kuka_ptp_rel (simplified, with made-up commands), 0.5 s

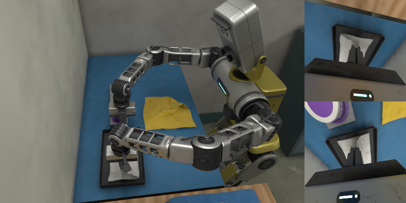R joints 91 18 -90 72 -87 86 -29, 528 -53 861, 2 8 -100, -99 11 -1, 2. L joints 105 27 -114 70 -68 75 -59, 551 164 861, 0 -9 -100, 99 -11 1, 2. Torso joints 306. Base. Camera 555 768 1724, -14 -74 -66, -98 19 0

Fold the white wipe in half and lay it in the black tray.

R: PTP_REL {A1 -3.35, A2 -4.23, A3 -2.05, A4 -10.19, A5 -4.02, A6 -5.00, A7 -6.05}
R: GRIP(3.1)
L: PTP_REL {A1 -6.26, A2 -5.36, A3 0.17, A4 -11.01, A5 -2.21, A6 -4.18, A7 -4.60}
L: GRIP(3.0)
